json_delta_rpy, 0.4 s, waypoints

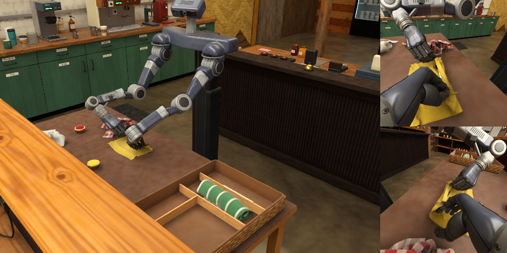R 489 -125 47, -47 4 -88, 4 100 3, 47, tips 15 16 124, 21 78 125, 4 78 125, -12 78 122, -28 80 109. L 490 65 34, -59 0 -81, 4 100 -2, 0, tips 16 -41 124, 21 -52 126, 4 -47 125, -12 -46 122, -28 -49 109. Base. Camera 1514 1401 964, -65 -62 -44, -69 72 0

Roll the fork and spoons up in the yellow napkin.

{"right": {"position": {"x": 0.0, "y": 0.0, "z": -0.1}, "thumb": {"thumb_x": 0.1, "thumb_y": 0.1, "thumb_z": 0.0}, "index": {"index_x": -0.1, "index_y": 0.6, "index_z": 0.0}, "middle": {"middle_x": -0.3, "middle_y": -0.1, "middle_z": -0.4}, "ring": {"ring_x": 0.0, "ring_y": 0.1, "ring_z": 0.0}, "little": {"little_x": 0.1, "little_y": 0.2, "little_z": 0.0}}, "left": {"position": {"x": 1.4, "y": 4.8, "z": -0.1}, "grip": 0.45, "thumb": {"thumb_x": -0.7, "thumb_y": 25.7, "thumb_z": 0.7}, "index": {"index_x": -0.9, "index_y": -24.1, "index_z": 0.0}, "middle": {"middle_x": 0.2, "middle_y": -31.0, "middle_z": 1.3}, "ring": {"ring_x": -0.7, "ring_y": -28.2, "ring_z": 0.4}, "little": {"little_x": -0.3, "little_y": -28.8, "little_z": 0.3}}}
